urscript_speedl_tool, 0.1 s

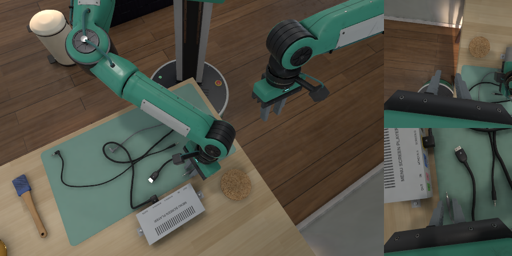R 23 686 134, -29 94 -18, -54 0 84, 20. L 235 514 258, 16 96 -23, -89 4 -45, 32. Camera 706, 4 93 38, 100 -4 0

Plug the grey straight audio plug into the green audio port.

speedl(in_tool([-0.002, -0.003, 0.013, 0.00, 0.00, 0.00]), a=5) # right
rq_move(209) # right
speedl(in_tool([0.000, 0.000, 0.000, 0.00, 0.00, 0.00]), a=5) # left
rq_move(181) # left
